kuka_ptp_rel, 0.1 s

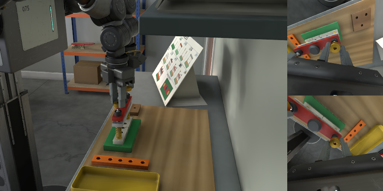R joints 119 15 -128 106 -55 19 -63, 510 -149 182, 0 0 -100, 88 -48 0, 29. L joints 107 -2 -106 93 -73 16 164, 484 -9 179, 0 0 -100, 35 94 0, 29. Torso joints 795. Base. Camera 873 -951 588, -30 87 -40, 94 33 1

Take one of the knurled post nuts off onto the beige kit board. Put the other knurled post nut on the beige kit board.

R: PTP_REL {A1 -0.58, A2 -0.22, A3 0.73, A4 -1.66, A5 -1.00, A6 0.52, A7 5.17}
R: GRIP(24.0)
L: PTP_REL {A1 0.19, A2 1.02, A3 -1.30, A4 -0.63, A5 0.79, A6 0.34, A7 -7.01}
L: GRIP(24.2)
